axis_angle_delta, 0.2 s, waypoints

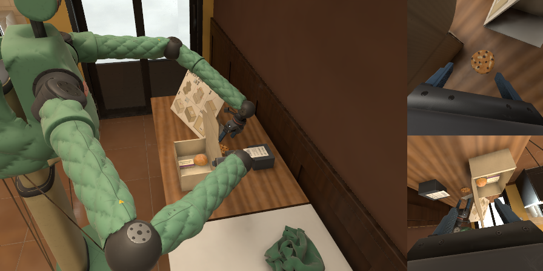R 629 -349 1054, 12 74 -66, -99 16 0, 84. L 791 -38 909, -36 22 -91, 89 37 -26, 96. Base. Camera 199 -1155 1895, 30 73 -61, 93 -37 1

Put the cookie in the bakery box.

right position: 0.0 0.0 0.0
left position: -0.3 1.1 -3.5; rotation: 0.77 -0.56 0.29 10.3
base: 0.0 0.0 0.0
